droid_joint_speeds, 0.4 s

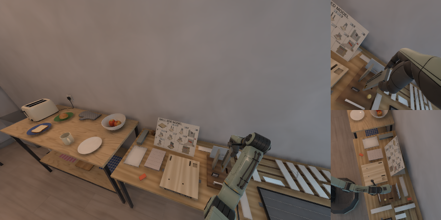R joints 15 35 97 17 -98 -21, 724 -90 337, 1 0 -100, 97 24 1, 26, tips 20 25 148, 21 86 150, 8 54 76, -14 52 67. Torso joints 757. Base. Head 31 33. Camera 107 45 957, 72 43 -55, 51 -86 0

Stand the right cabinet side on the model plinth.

[-0.32, -0.17, 0.44, -0.18, -0.20, 0.29, 0.91, 0.000, 0.000, 0.000, 0.000, 0.000, 0.000, 0.000, 0.000, 0.000, 0.000, 0.000, 0.000, 0.000, 0.000, 0.000, 0.000, 0.00, 0.00]
